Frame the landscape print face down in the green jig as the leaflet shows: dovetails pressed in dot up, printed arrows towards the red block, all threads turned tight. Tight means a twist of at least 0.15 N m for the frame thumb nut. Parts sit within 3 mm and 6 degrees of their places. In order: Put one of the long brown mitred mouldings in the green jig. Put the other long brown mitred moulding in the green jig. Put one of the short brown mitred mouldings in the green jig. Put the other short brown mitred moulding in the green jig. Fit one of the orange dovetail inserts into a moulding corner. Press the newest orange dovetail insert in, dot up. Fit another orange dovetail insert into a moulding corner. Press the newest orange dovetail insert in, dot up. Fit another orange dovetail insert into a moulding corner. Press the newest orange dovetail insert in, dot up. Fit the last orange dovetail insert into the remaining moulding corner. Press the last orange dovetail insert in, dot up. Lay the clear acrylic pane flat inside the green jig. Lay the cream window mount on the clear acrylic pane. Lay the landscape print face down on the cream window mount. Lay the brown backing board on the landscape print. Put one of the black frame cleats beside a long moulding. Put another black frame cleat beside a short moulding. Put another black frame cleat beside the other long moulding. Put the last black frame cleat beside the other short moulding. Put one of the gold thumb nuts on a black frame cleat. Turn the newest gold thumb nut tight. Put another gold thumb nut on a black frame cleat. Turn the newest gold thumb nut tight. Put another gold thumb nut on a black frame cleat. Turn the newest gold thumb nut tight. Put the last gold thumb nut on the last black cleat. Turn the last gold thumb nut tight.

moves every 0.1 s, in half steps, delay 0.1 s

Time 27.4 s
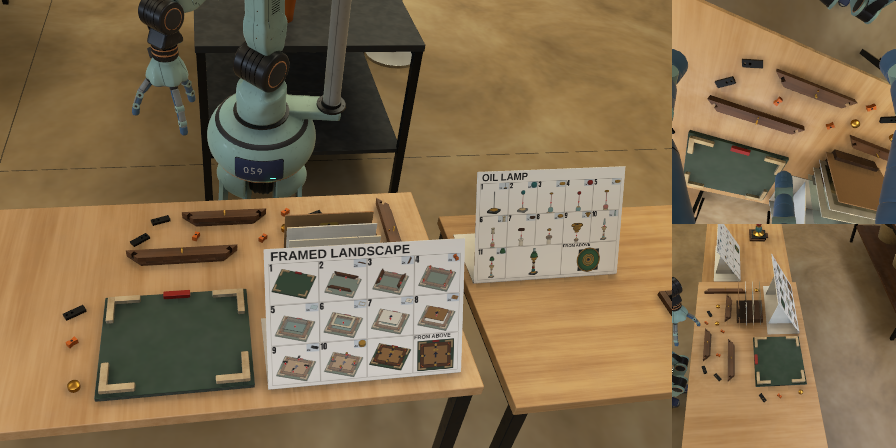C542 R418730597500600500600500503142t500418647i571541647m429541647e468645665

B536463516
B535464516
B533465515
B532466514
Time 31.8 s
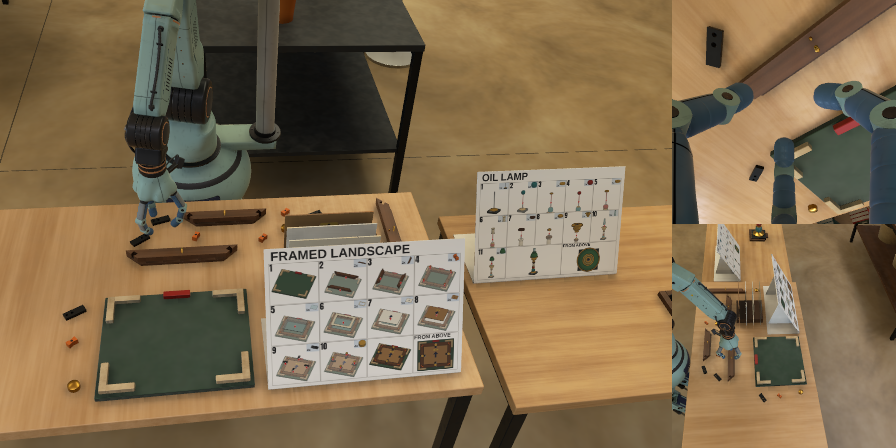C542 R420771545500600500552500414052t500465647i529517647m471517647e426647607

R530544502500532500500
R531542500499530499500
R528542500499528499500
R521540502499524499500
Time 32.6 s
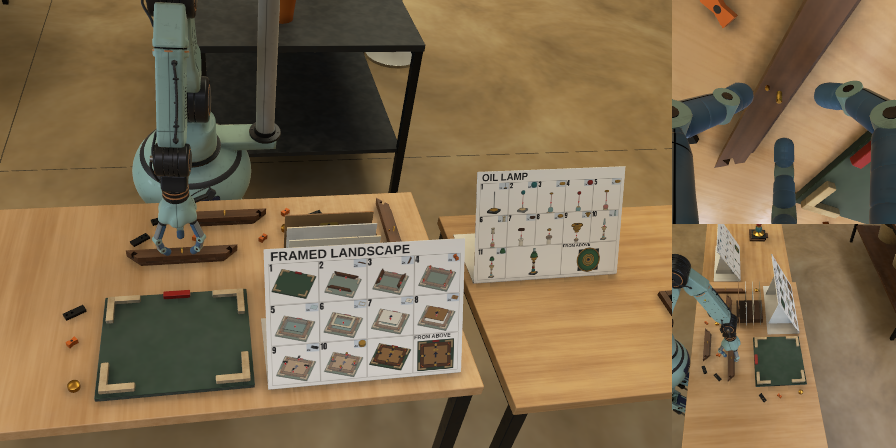C542 R431788546499600500516500401053t500465647i530517647m470517647e428652592

hold
hold
R499516501
R499532501
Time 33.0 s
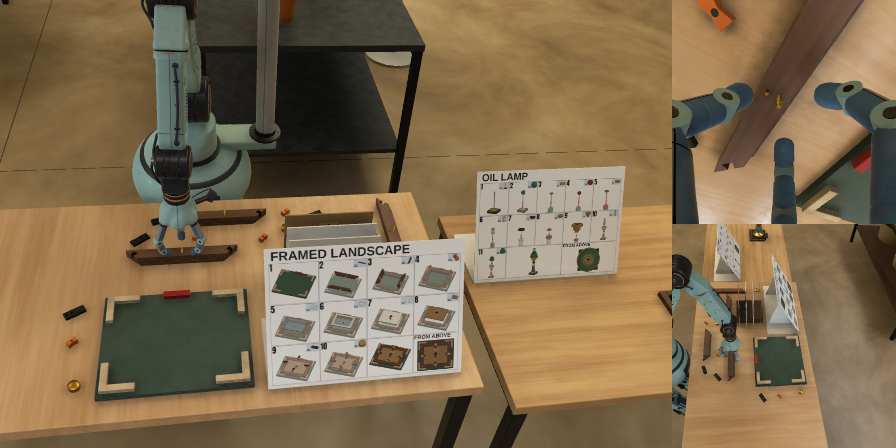C542 R431789546499600500516500401053t500465647i530517647m470517647e428652592

R500534500
R501526501
R501514501499500499500
hold
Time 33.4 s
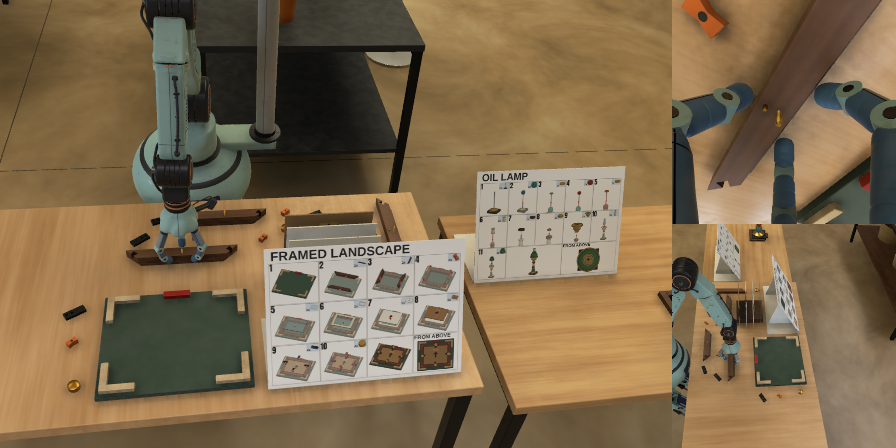C542 R431795546499600500516500401053t500465647i530517647m470517647e429655586

hold
Rt500506500i495497500m506497500
Rt500512500i489494500m511494500
Rt500512500i489494500m511494500
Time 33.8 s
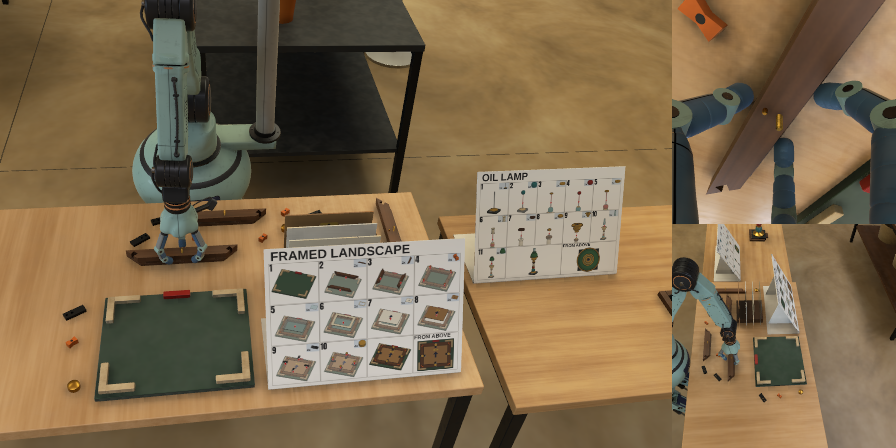C542 R431796546500600499516499401051t500467647i529517647m471517647e429655586

Rt500501499i498499499m502499499
Rt500503497i497497497m503497497
Rt500507496i494494495m507494495
hold
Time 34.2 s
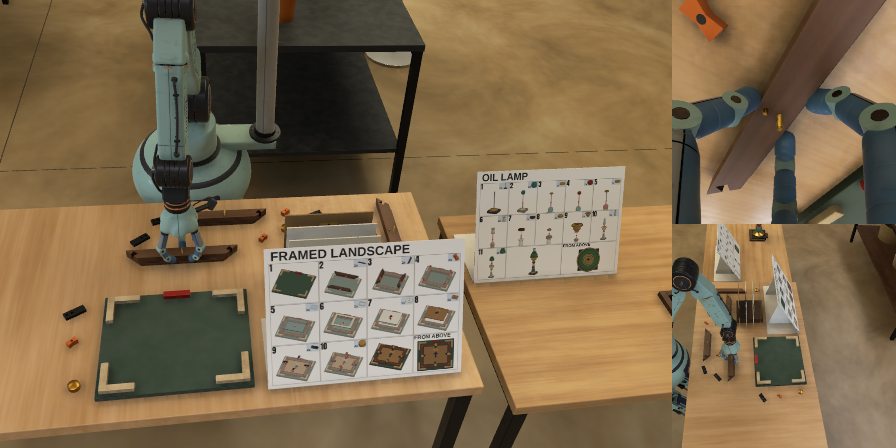C542 R431796546500600499516499401038t500471646i522514646m478514646e429655585

Rt500510497i494494497
Ri496495498m504495498
Rm503494499
Rt500509498i494495498m506495498
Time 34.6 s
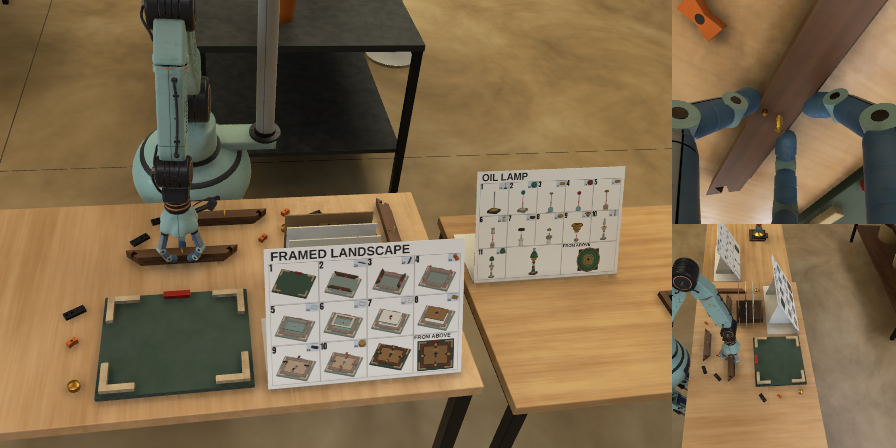C542 R431796546500600499516499401033t500472646i519513644m481513644e429655585

R500496500
R499478499
R500460494
R502458479
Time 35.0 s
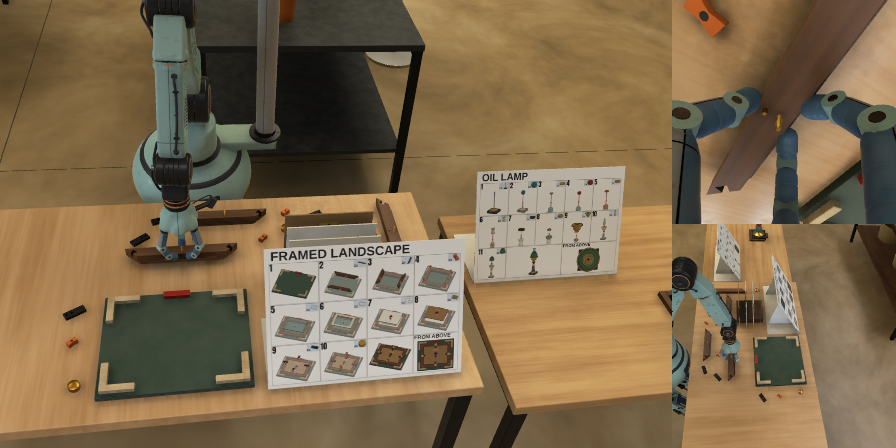C542 R431793546500600499516499401031t500472647i517513644m483513645e429654587

R505468456503500500500
R508476422
R509480395t500509496i497495498m503494498
R512484381501500501500
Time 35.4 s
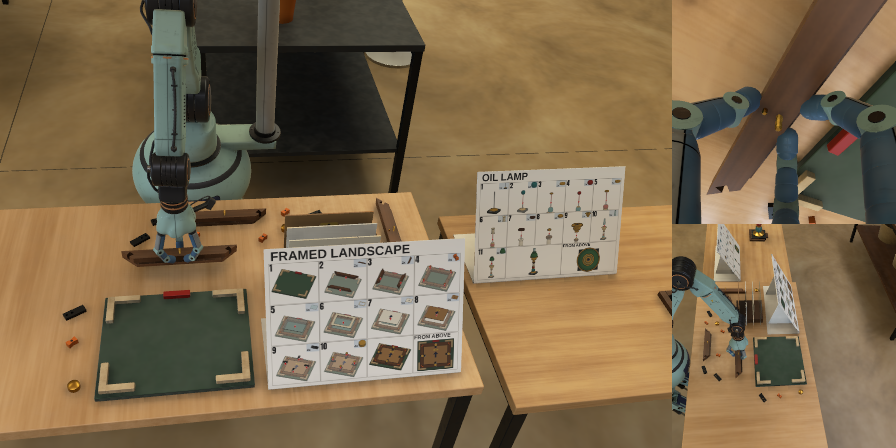C542 R432786533500600501516501401030t500472647i517513644m484513644e429654588

R512488378
R509496395500500500500
R506504418501500499500
R503514449
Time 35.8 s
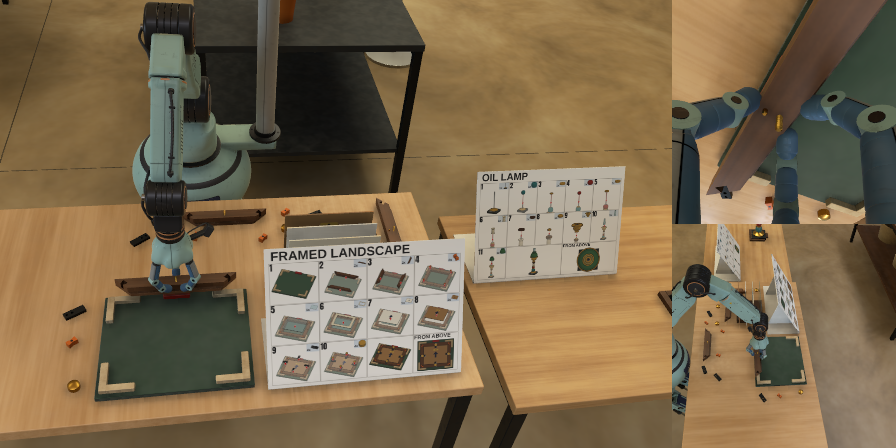C542 R434784509500600502516502401030t500472646i517513644m484513644e430662574

R502522473
R502516490t500509497i498494498m502494498
R501506499
hold
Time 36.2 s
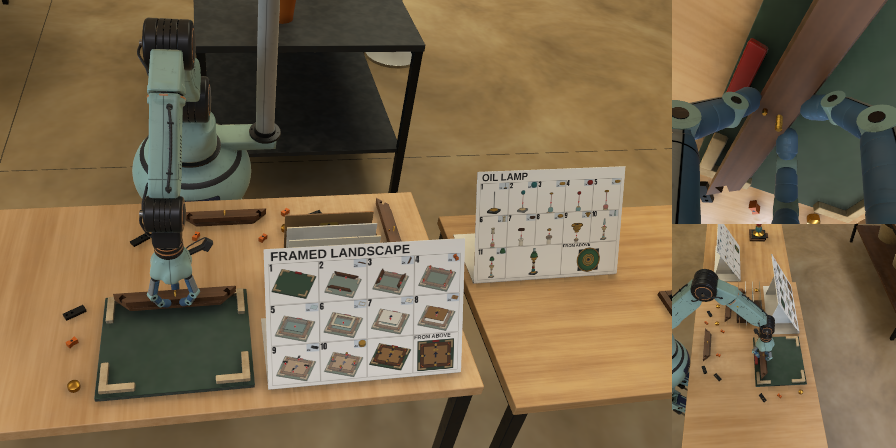C542 R435788504500600503516503401030t500472646i517513644m483513644e430667567

Ri496495498m504495498
R500500500501500501500
R500502497511500503500
R501506496520500503500
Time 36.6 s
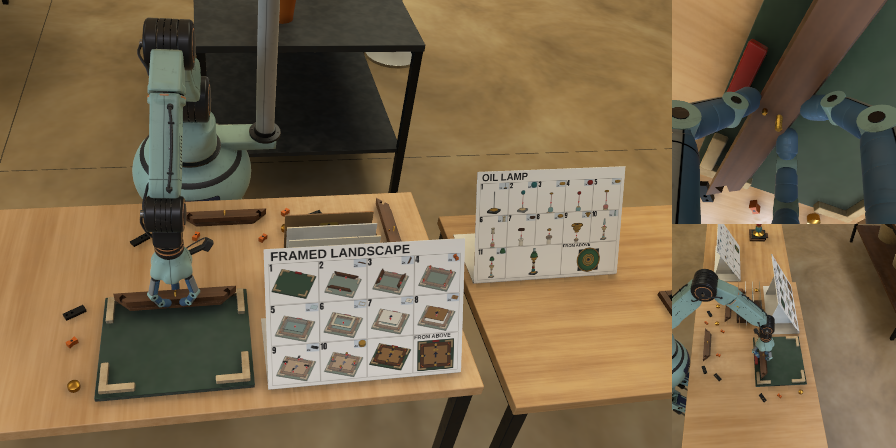C542 R435788504499600504516504401030t500472646i517513644m484513644e430667567

R500514497514500503500
R499516499
R499516501
R500514503
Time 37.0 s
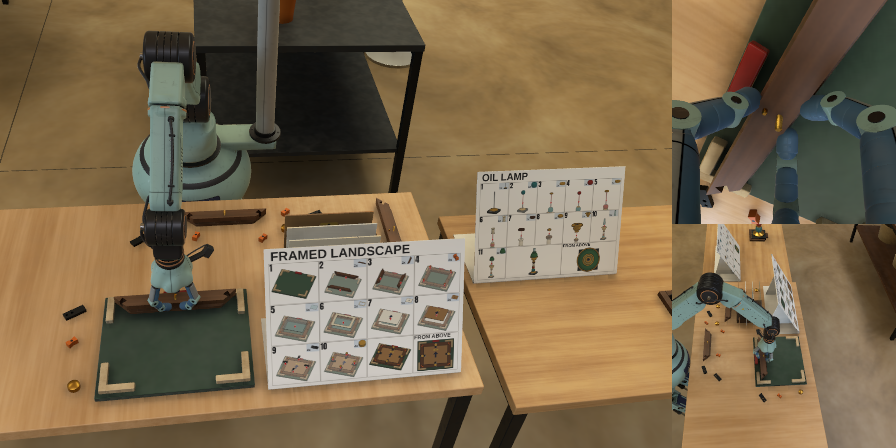C542 R434791503498599512516512402030t500472646i516513644m484513644e431672562

R500510503
R500506503
R500504503
R499500504
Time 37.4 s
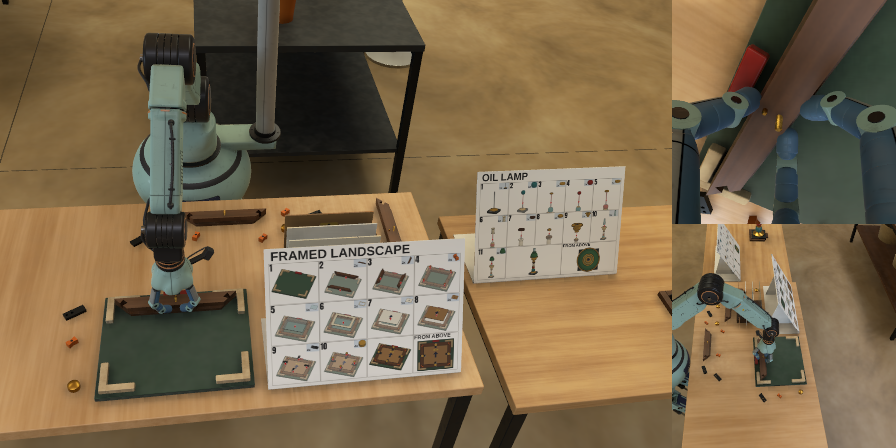C542 R434793504498599512516512402030t500472646i516513644m484513644e431673562

hold
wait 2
R500500500t500504499i498497499m502497499
Rt500501500i499500500m501500500
Rt500498500i502501500m498501500
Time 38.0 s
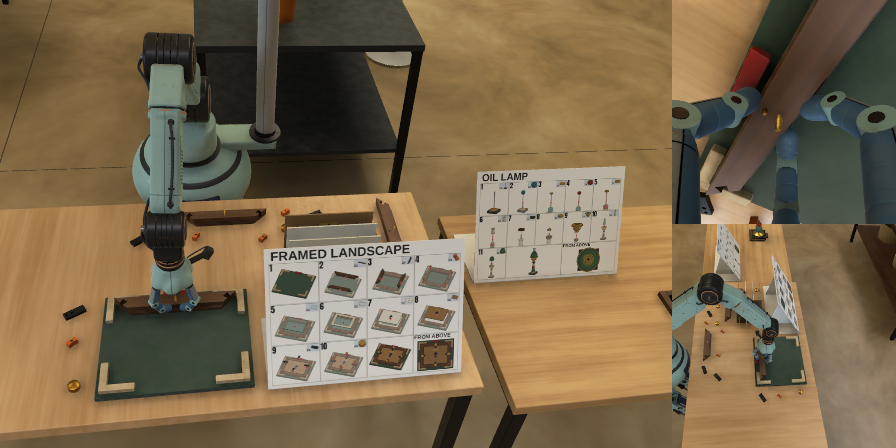C542 R434793504498599512516512402030t500472646i516513644m484513644e431672562

Rt500496500i504502500m496502500
Rt500493500i510504501m490504501
Ri510503502m489504502
Rt500498500i508502502
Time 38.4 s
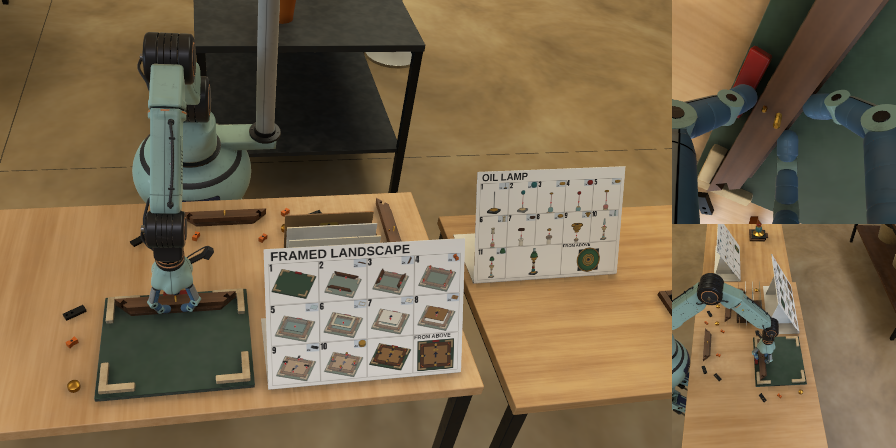C542 R434793504498599512516512402040t500467647i520515644m480515645e431672562

Ri505501501m495501501
Ri504501501m496500501
R500498500m496500501
R500496500i503501501
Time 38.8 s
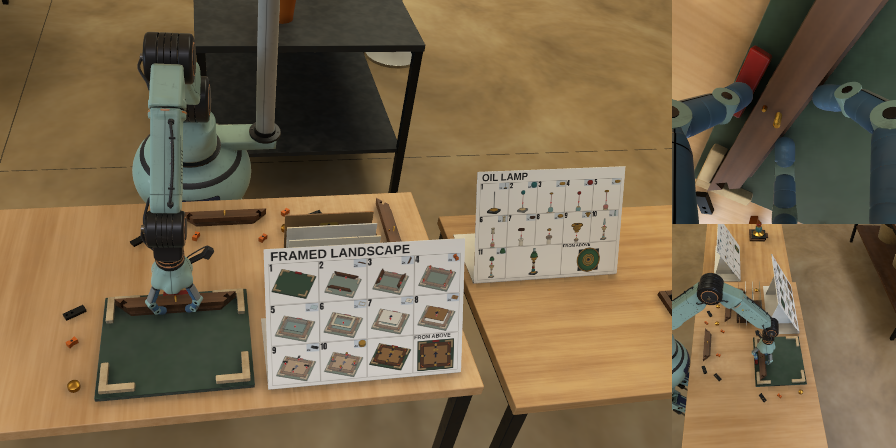C542 R434793504498599512516512402052t500465647i529517646m472517646e431672562

R500496500
Ri501500500m500500499
Ri499500500m501500500
Ri499500500
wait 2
R501478501
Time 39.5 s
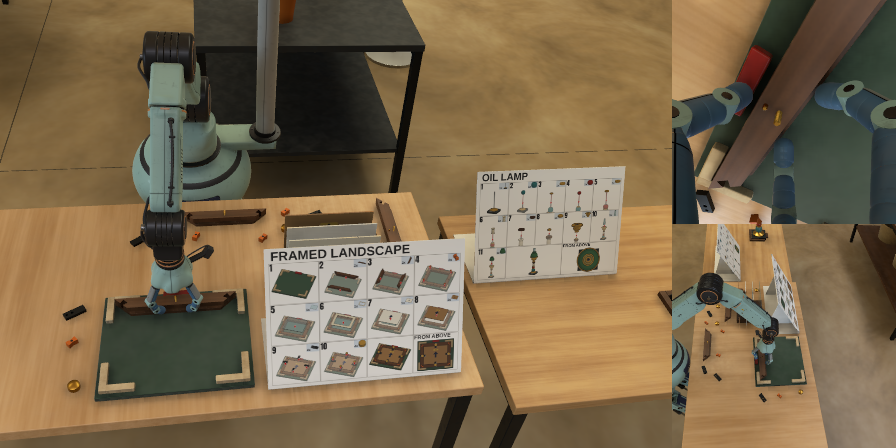C542 R434792504498599512516512402054t500465647i530518647m470517647e431672562

R507458507500504500500
R521456530500512500500
R538468555497520500500
R553478580494528500500
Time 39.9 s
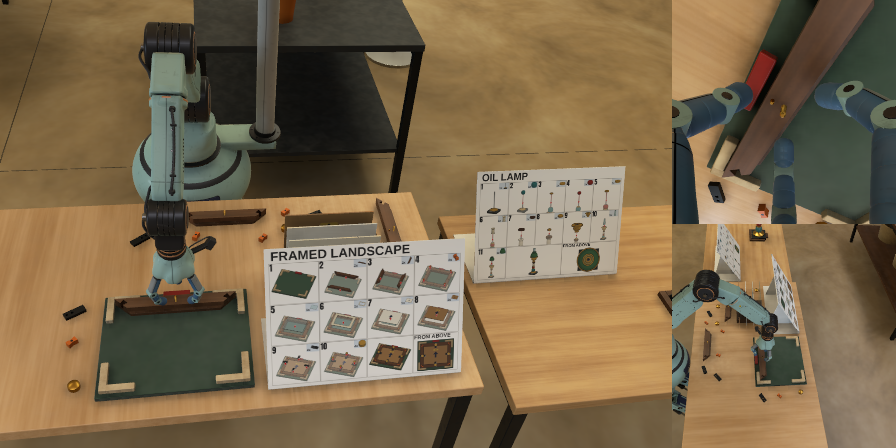C542 R436785507498599512512512401053t500465647i530518647m470517647e431668567

R563486595494534500500
R570492605494538500500
R573496611496540499500
R575498614496540499500
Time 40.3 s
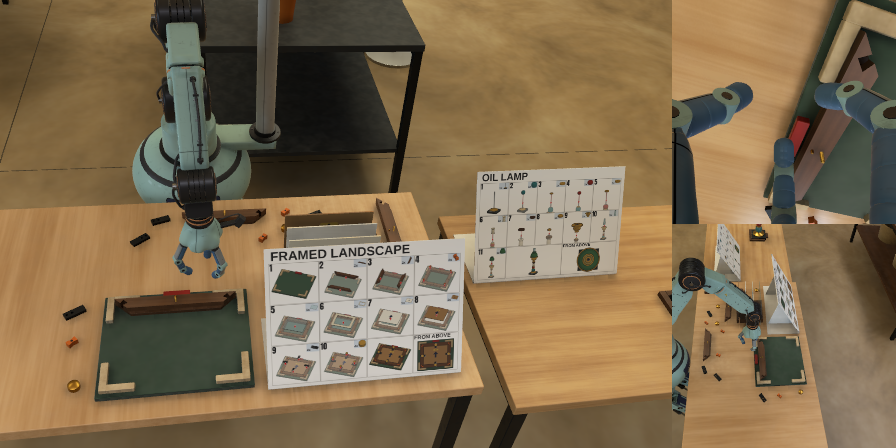C542 R450782527500600507487507401053t500465647i530518647m470517647e435657582

R577500612497540497500
R580502612496542496500
R584502608496542496500
R592500597499542496500
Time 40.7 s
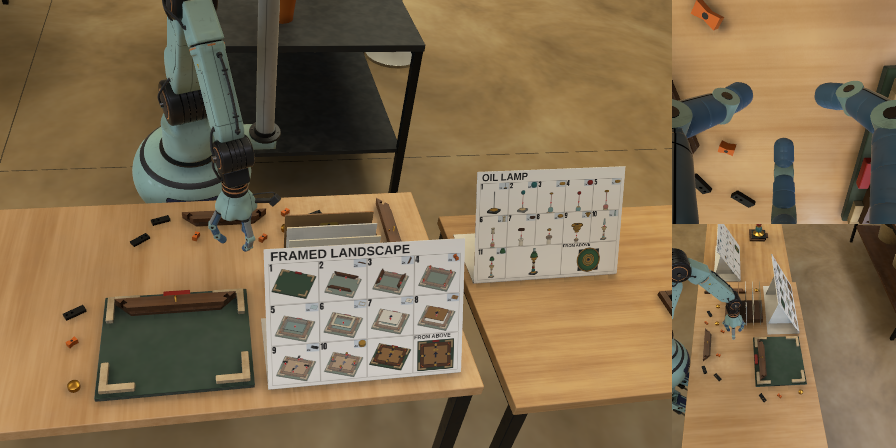C542 R467782551502600502457502410053t500465647i530518647m470517647e437651597

R604500586501542496500
R617502568501540496500
R628504548503540497500
R634502534503538497500
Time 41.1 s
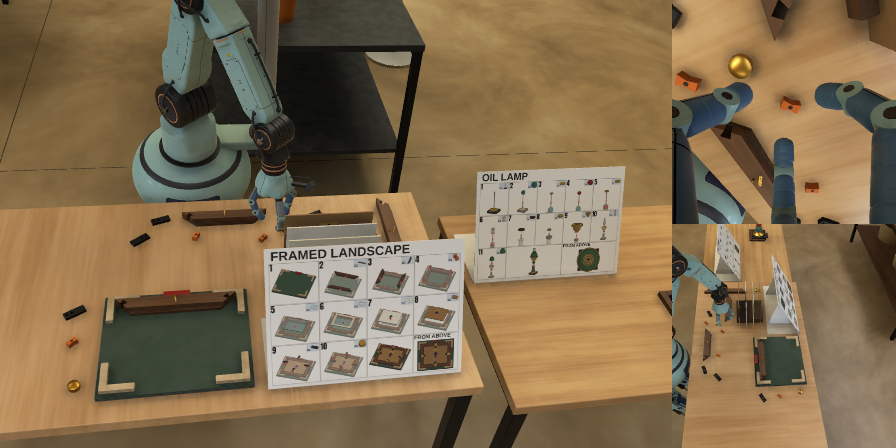C542 R489782570503600499432501427053t500465647i530518647m470517647e443650601

R637502525503536497500
R637504520504536499500
R637504517503536500500
R638506513501536499500
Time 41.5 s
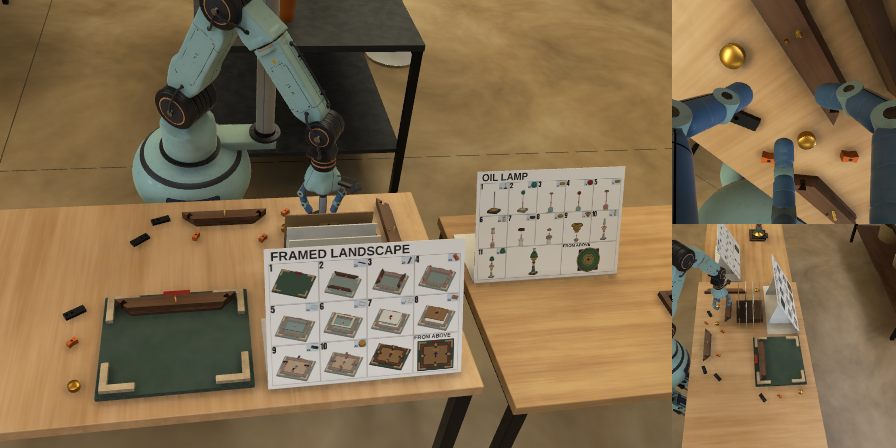C542 R518782576503600499414502449053t500465647i530518647m470517647e460657599

R639510510503534497500
R629514505503532497500
R613520501503528500500
R579526498501520499500
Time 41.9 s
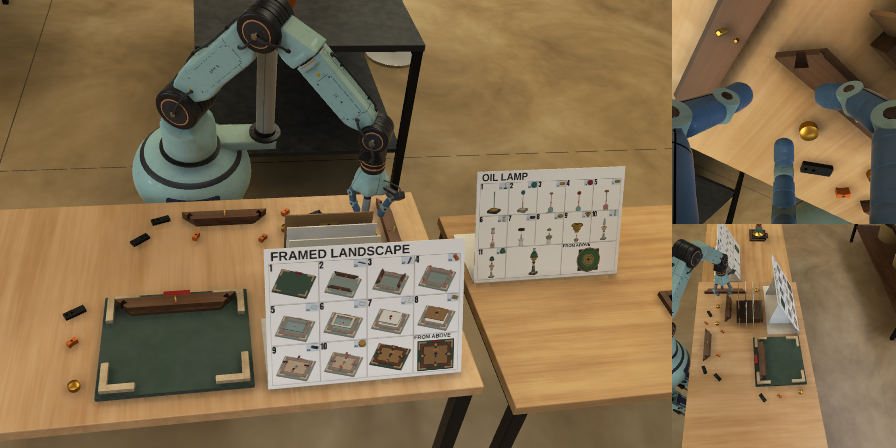C542 R547784578502600500404502474053t500465647i530518647m470517647e479669598

R550526499501512499500
R521516499
R507506499500502497500
hold
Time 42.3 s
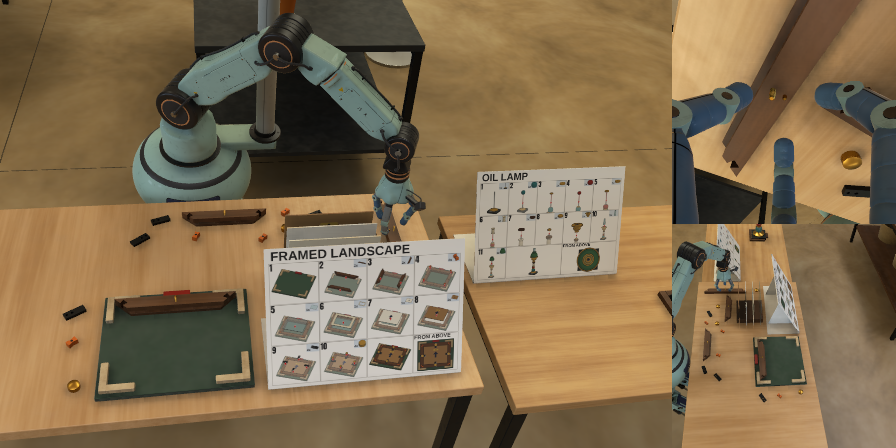C542 R559789578502600501401502484053t500465647i530518647m470517647e488677597

hold
R500516497
R500532494
R500534497
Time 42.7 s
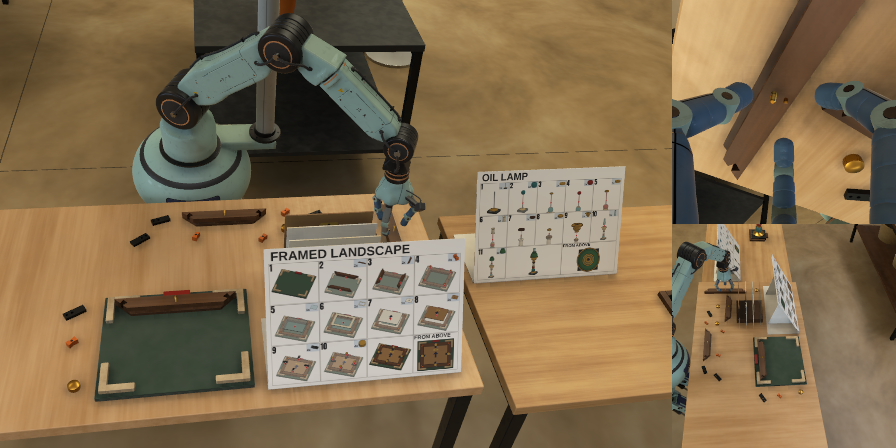C542 R559790578503600501401503484053t500465647i530518647m470517647e489678596

R500528500
R500516500
hold
hold
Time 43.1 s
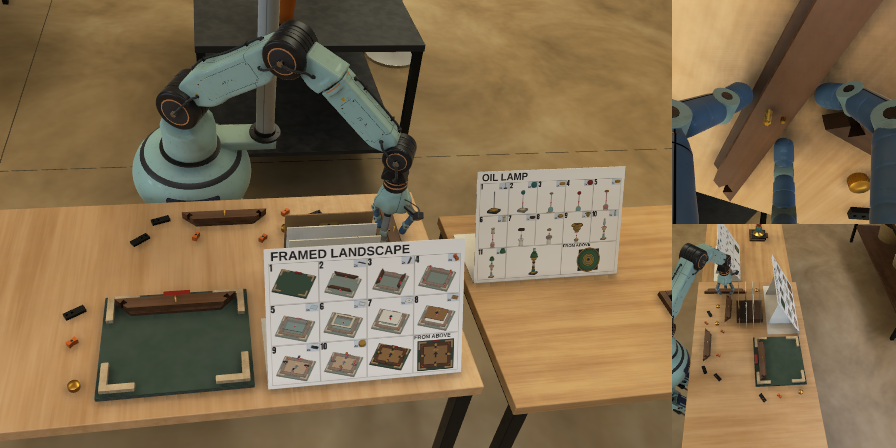C542 R559796577503600501401503484053t500465647i530518647m470517647e491681596

Rt500507500i494496500m506497500
Rt500513500i489493500m511494500
Rt500513500i489493500m511494500
Rt500502498i497498498m504498498
Rt500504496i496496496m504495496
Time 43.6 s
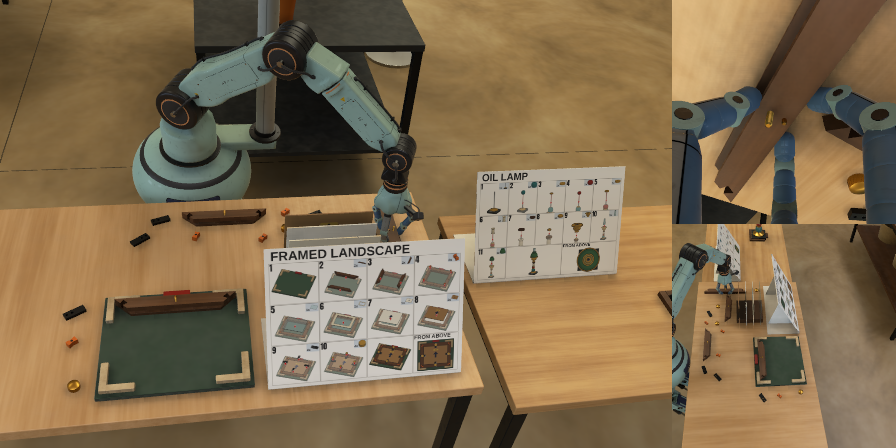C542 R560796577503600501401503484037t500473648i522514648m478514648e491681595

Rt500508496i493493495m507493495
Rt500508497i493495496m507495496
Rt500509497i493495497m507495497
hold
